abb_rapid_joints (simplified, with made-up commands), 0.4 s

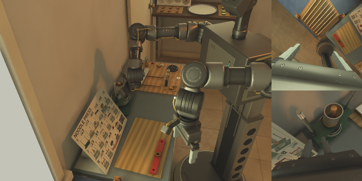R joints 96 18 -131 97 -78 -22 52, 564 -328 167, 29 -50 -81, -86 -51 1, 32. L joints -39 142 44 94 -77 37 134, 517 391 472, 0 0 -100, 0 -100 0, 110. Torso joints 833. Base. Camera 831 888 1168, -22 -76 -61, -95 31 -4
T_ROB_R: MoveAbsJ [95.5,18.0,-131.1,96.6,-77.8,-22.3,51.6], v10, fine, tool0;
T_ROB_R: g_MoveTo 31.7;
T_ROB_L: MoveAbsJ [-39.3,141.8,43.7,94.5,-77.5,36.6,134.4], v10, fine, tool0;
T_ROB_L: g_MoveTo 110.0;
Set_torso [832.5];
Set_base [0.0,0.0,0.0];

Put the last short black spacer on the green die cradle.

T_ROB_R: MoveAbsJ [88.6,10.1,-136.8,101.5,-76.7,-25.2,69.0], v300, fine, tool0;
T_ROB_L: MoveAbsJ [-39.1,141.9,43.7,94.4,-77.6,36.8,134.3], v10, fine, tool0;
Set_torso [831.0];
